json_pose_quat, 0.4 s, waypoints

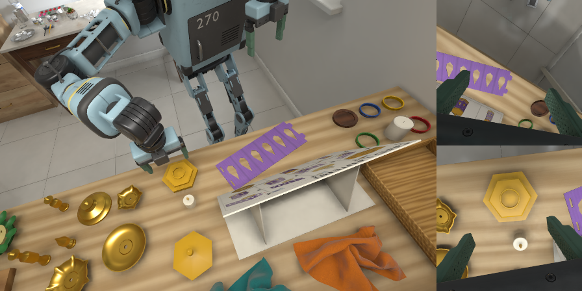R 455 -427 154, -14 2 -99, 17 99 0, 98. L 370 -9 297, 0 0 -100, -7 100 0, 102. Base. Camera 835 -417 659, -54 22 -81, 53 83 -13
{"right": {"position": [0.455, -0.427, 0.154], "rotation": [0.070, -0.083, -0.994, -0.005], "gripper": 0.098}, "left": {"position": [0.370, -0.009, 0.297], "rotation": [0.001, -0.034, 0.999, 0.000], "gripper": 0.102}, "base": [0.000, 0.000, 0.000]}

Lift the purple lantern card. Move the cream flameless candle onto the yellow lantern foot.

{"right": {"position": [0.520, -0.430, 0.094], "rotation": [0.097, -0.113, -0.989, -0.010], "gripper": 0.058}, "left": {"position": [0.401, -0.037, 0.229], "rotation": [0.000, -0.252, 0.968, 0.001], "gripper": 0.050}}
